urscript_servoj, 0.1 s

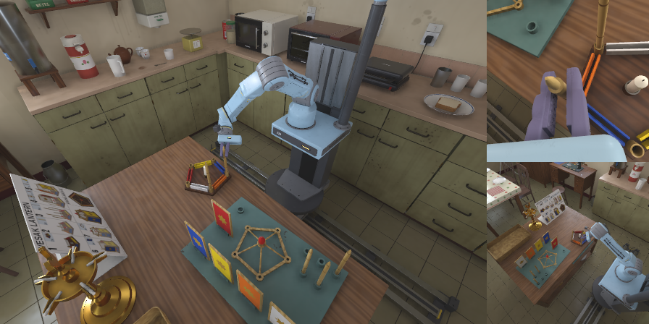R joints -15 54 -49 123 83 105 -1, 579 -48 160, 66 56 -51, 65 -76 0, 11. Torso joints 537. Base. Camera 1034 595 843, -48 -54 -69, -72 69 -3
servoj([-0.2601, 0.9439, -0.8609, 2.1414, 1.4454, 1.8259, -0.0190])
rq_move(217)
set_torso([0.537])
set_base([0.000, 0.000, 0.0000])

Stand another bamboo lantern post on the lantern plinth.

servoj([-0.2626, 0.9452, -0.8647, 2.1376, 1.4400, 1.8204, -0.0031])
rq_move(160)
